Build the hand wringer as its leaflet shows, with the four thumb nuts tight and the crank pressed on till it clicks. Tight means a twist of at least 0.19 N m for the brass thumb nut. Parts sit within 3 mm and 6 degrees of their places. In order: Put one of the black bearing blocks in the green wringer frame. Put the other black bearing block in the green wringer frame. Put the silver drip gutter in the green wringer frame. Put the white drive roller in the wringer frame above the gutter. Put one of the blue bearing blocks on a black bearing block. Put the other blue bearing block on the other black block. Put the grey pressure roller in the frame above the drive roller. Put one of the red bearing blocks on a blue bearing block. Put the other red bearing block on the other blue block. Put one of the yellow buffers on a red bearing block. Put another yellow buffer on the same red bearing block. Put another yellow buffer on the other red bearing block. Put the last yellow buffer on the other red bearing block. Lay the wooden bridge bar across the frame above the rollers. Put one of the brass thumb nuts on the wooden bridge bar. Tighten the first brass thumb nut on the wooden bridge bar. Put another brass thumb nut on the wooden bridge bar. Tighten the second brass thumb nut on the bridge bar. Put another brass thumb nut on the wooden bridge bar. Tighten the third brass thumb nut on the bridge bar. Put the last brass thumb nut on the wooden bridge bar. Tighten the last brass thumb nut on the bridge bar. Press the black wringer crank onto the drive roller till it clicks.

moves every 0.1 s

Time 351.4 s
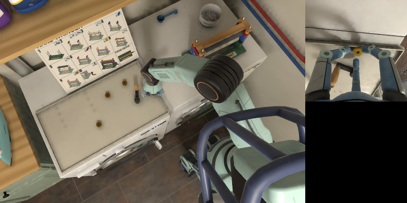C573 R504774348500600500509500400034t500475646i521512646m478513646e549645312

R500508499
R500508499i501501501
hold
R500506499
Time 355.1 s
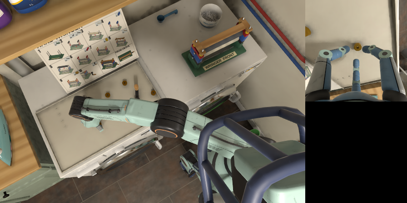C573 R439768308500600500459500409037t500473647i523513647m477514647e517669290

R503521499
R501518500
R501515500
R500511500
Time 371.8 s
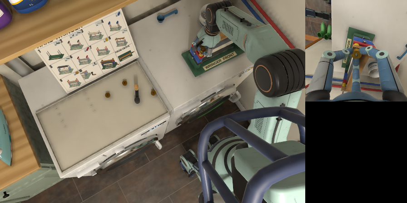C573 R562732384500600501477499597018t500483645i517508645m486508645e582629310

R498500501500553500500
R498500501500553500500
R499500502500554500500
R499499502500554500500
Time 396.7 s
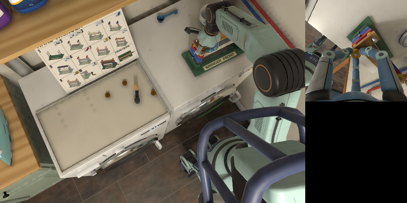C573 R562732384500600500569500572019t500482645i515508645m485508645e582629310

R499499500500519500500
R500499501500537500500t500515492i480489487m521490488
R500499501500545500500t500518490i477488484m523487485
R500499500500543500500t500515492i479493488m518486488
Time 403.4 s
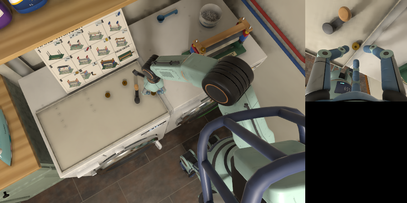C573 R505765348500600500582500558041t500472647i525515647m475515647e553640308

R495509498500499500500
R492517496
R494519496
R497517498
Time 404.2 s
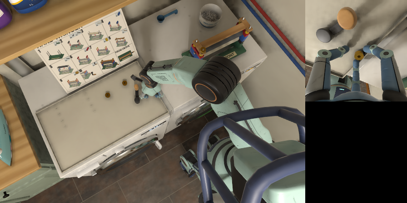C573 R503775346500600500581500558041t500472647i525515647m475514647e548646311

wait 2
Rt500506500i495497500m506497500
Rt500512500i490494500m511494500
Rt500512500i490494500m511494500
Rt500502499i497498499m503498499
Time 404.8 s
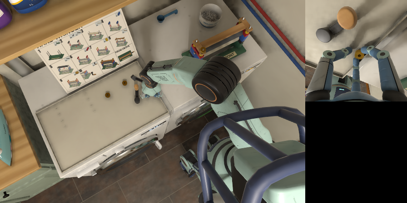C573 R503775346500600500581500558026t500480647i519511647m481511647e548646311

Rt500503498i493496496m507496496
Rt500506496i487493493m513493492
Rt500510495i484492491m517492491
Rm516494492
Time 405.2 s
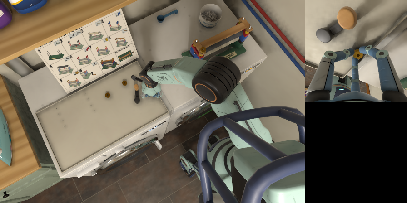C573 R503775346500600500581500558018t500486644i518507646m483506645e547646311

hold
Rt500504498i485495493
R501498501499499500500
R505486503499496500500
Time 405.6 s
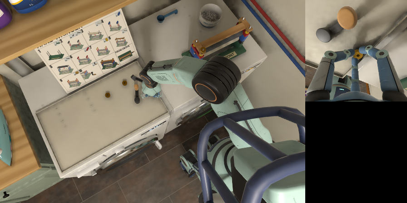C573 R503775347500600500581500559016t500488643i518507645m483505645e548646312

R511472506500491500500
R521465512500482500500
R528465517500473500500t500503499i484496493m516496492
R533466520500468499500
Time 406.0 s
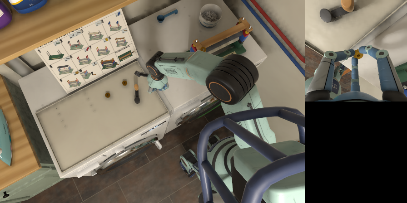C573 R511761351499600500563500578016t500488643i518506645m483505645e557638309

R534468520500467499500
R535468521500467500500
R535468521500468500500m516497493
R535467521500468499500i484497493
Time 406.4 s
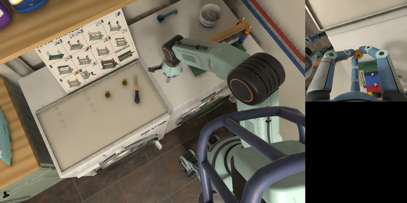C573 R526747360499600500519500598016t500488643i518506645m483505645e569631306

R534468521500467499500
R533468521500467499500
R534469520501468499500
R534468521501468499500
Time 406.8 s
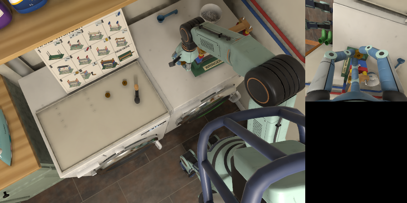C573 R539735368500600500476500597016t500488643i518506645m483505645e577627303

R535469521500468499500m517497492
R536471522500467499500i483497493
R537475523500467499500
R540482524500468499500
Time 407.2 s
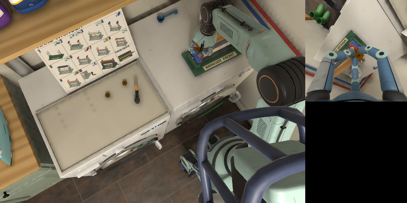C573 R557720379500600500428500570016t500489643i518507645m483505645e583625302

R542489525500468499500
R543496526500467499500t500502499m517498492
R543501526500467499500
R544504527501467499500i483497492
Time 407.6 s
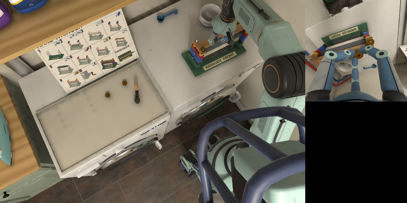C573 R576718390500600500404500528016t500489643i518507645m483506645e587627308

R544505527501468499500
R543505526501468499500
R543505527500468499500
R544505527500467499500
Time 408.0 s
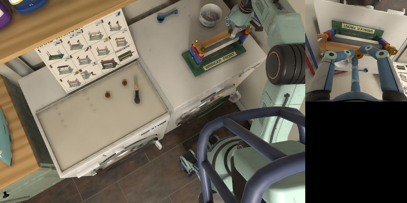C573 R595720402500600500402500480016t500489643i518507645m483506645e593633318

R543505526501468499500
R538505523501471500500i482498492m518498492
R532505520501476500500
R524507515501482499500
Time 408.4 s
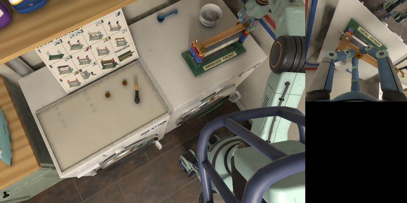C573 R612722412500600500419500441016t500489643i518507645m483506645e600640328

R517508510500489499500m517498492
R508505505500495499500i483498492
hold
Rt500501499i482497492m518498492
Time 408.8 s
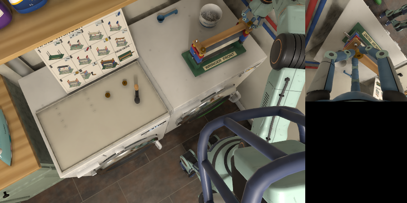C573 R617724415501600500426501433016t500489643i518507645m483506645e602643331

hold
hold
R505501501498500504500
R510503502496500507500t500501500
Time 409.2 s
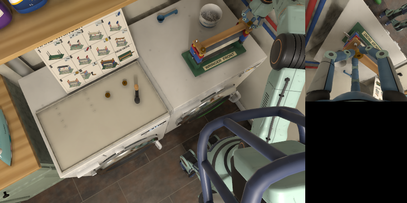C573 R616724415500600500426500433016t500488643i518507645m483506645e603643331

R511504502496500507500
R509504502497500506500
R506504501498500504500
R503504500499500502500
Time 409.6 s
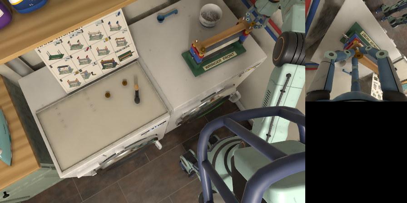C573 R621726415490599494427489433016t500488643i518507645m483506645e608648335

R501504500499500501500
R499503501
R498503501
R498503500m519499491
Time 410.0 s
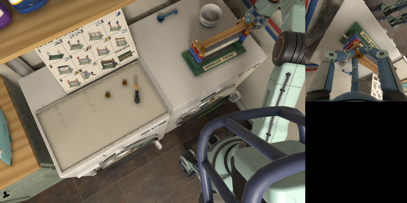C573 R621728416489599493427488433016t500488643i518507645m483506645e608649336

R499503500
R500503500
Ri483497493m518499492
R500501500
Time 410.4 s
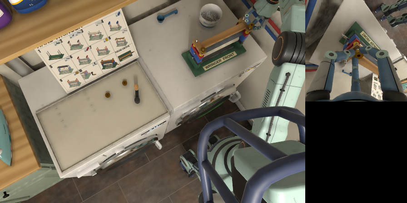C573 R620729416489599493427488433016t500488643i518507645m484506645e608649336

Ri482497492
hold
hold
R500502500
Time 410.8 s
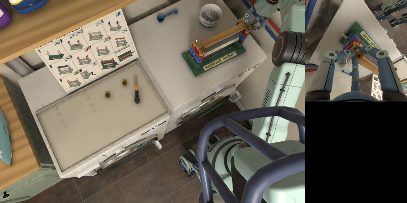C573 R620729416489599494427488433016t500489643i518507645m484506645e608649336

R500505500
R499506499502500497500t501500500
R498505499504500494500
R498502498505500493500
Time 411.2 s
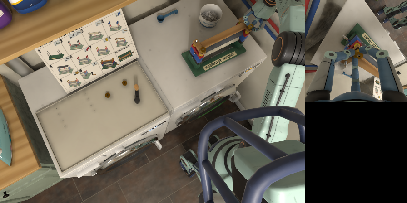C573 R620731416495600497426494433016t500488643i518507645m483506645e606648335

R497502497504504494500i482498492
R498502498502523496500
R499502499500544498500m518499492
R499502499499553500500i482500493
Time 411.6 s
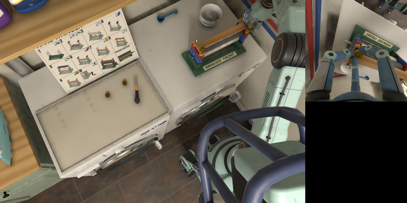C573 R620731415500600501408500460016t500487644i518505645m484506645e604645333

R498502500499556500500m518498492
R498502501500556500500i481501493
R498502501500557500500i481502493m518497492
R498502502500557501500i480503493m517497492
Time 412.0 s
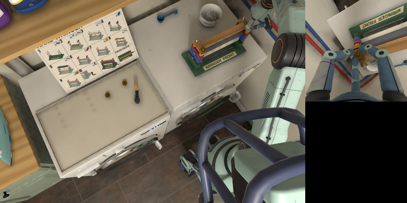C573 R621731414500600500409500541016t500486644i519504645m485506644e604645332

R498502503500556501500
R498502503500556500500i479504493m516497492
R498502504500556500500
R499501504500556500500i479505493
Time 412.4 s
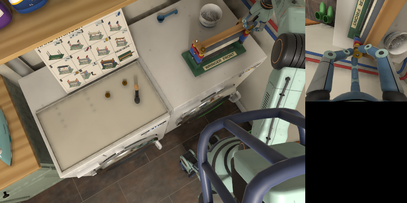C573 R620731414500600500469500595017t500485644i519503645m485504644e604644332

R500501505500557500500m516499493
R500502505500556500500
R501502505501556500500
R502501505501557500500m516501494
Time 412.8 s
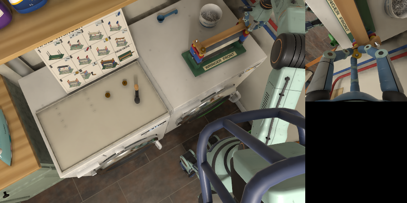C573 R619731414500600500558500581017t500484645i518503644m484502644e604644332

R502501505500556500500
R503502504500556500500
R504501504500556500500
R504501503500557500500t500505497i482503493m518503493
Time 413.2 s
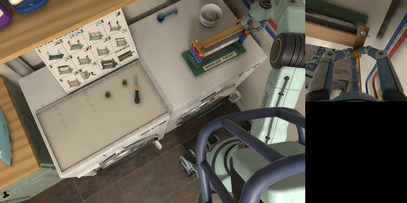C573 R619731415500600500599501511017t500484645i516505644m482501644e604645333

R504501502500557500500i483502493
R505501502500556500500t500505498m519504493
R505501501500556500500i484500493
R504501500500556499500m520504493
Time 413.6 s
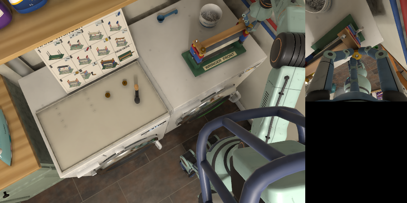C573 R619731415499600500581501442017t500485644i515506644m481501645e604645333

R504501500500556500500m520505493
R504501499500556500500
R503501499499551500500t500504498i485499494
R502501499499533500500m521504492
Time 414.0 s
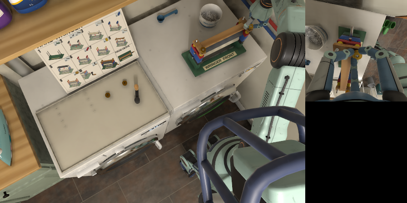C573 R619731416500600501515501401017t500486644i516506644m482503645e604645333

R502501498500513500500i485500494
R502501498
hold
Rt500502499i490498496m514498495
R501501498t500501500i496500499m505500499
R501500498t500499500i501501500m499501500
R500500498t500497500i502502500m498502500
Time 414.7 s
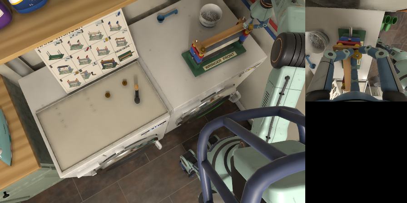C573 R620731415500600501504501400019t500485644i518505645m480503645e604645332

R500500498499496500500t500496500i503503500m497503500
R500499499500477500500m498503500
R500500500500457500500
R500500500500448499500
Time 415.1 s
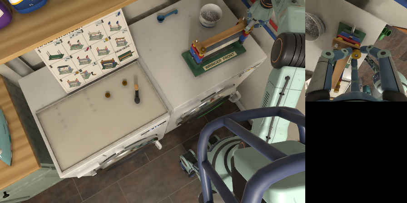C573 R620731415500600500545500411026t500481644i520508645m478506645e604645332

R500500500500446500500t500499500
R500500499501445500500
R500500500501446500500t500498500i500501500m500502500
R500500500500446500500t500498501i501502501
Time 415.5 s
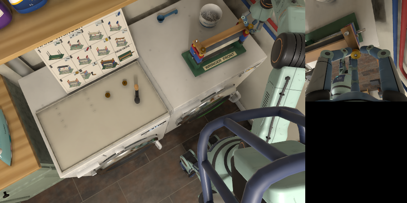C573 R619731415500600501596500472027t500479645i520508645m478508645e604644332

R500500500500445500500
R500500500500446500500
R500500500500446500500t500498501i501502501m500502501
R500500500500445500500t500497501m500503501
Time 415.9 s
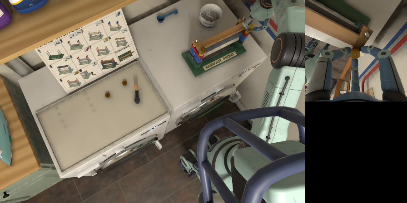C573 R619731415500600500591500542030t500478646i521510646m478509645e604645332

R500500500500445500500
R500500500501445500500i501501500
R500500500501445500500t500499500i501501500m500501500
R500500500500445500500
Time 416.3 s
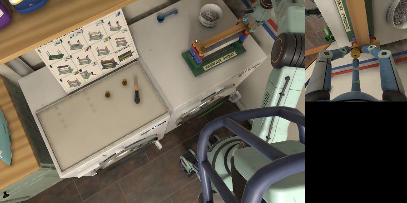C573 R619731415499600501520499598033t500475646i522512646m478512646e604644332

R500500500500446499500i500501500m500501500
R500500500500445499500
R500500500500445500500
R500500500500445500500
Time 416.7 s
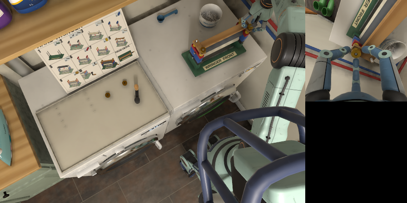C573 R620731415500600500442500581034t500475646i522513646m478512646e604644332

R500500500500446500500
R500500500500446500500
R500500500500446500500
R500500500501446500500
